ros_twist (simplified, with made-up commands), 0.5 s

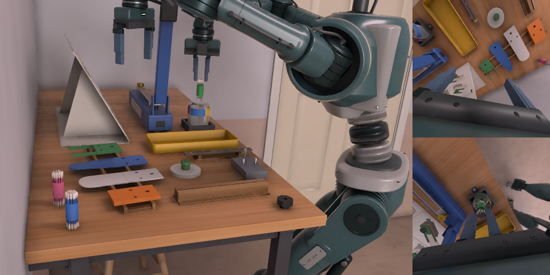R 491 -47 172, 0 -1 -100, -90 -43 1, 22. L 519 279 266, 0 0 -100, 0 100 0, 110. Base. Camera -140 1199 438, 41 -85 -32, -89 -45 6

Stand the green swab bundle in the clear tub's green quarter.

right_twist: {linear: {x: -0.001, y: 0.001, z: -0.074}, angular: {x: 0.00, y: 0.00, z: 0.00}}
right_gripper: {position: 0.020}
left_twist: {linear: {x: 0.000, y: 0.000, z: 0.000}, angular: {x: 0.00, y: 0.00, z: 0.00}}
left_gripper: {position: 0.110}
cmd_vel: {linear: {x: 0.000, y: 0.000}, angular: {z: 0.000}}
